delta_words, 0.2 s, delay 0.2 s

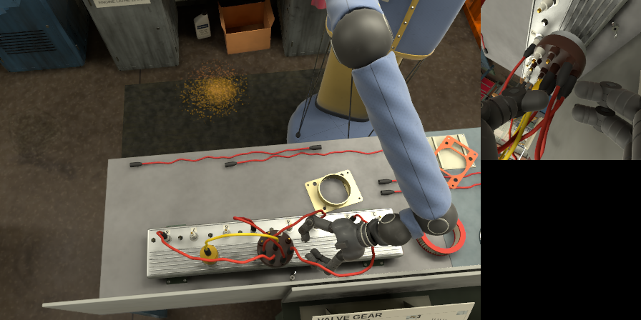R 152 1106 228, -71 71 0, 38 37 -85, 27, tips 0 -25 159, 15 24 160, -15 24 160. Base. Camera 1350, -3 91 41, 100 3 0

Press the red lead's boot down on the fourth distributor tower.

R left 6 down 7 away 2 tipnear 2 cw 2 tipleft 2 close 1t500500500i500500500m500500500 B500500500
